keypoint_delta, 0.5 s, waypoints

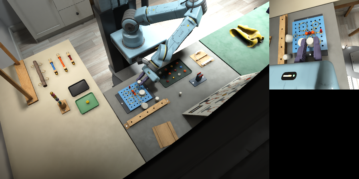R -37 821 562, -71 53 -47, -55 0 83, 20. Camera 900, -6 85 52, 100 7 0

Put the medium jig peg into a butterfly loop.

R498539500462473528488473498
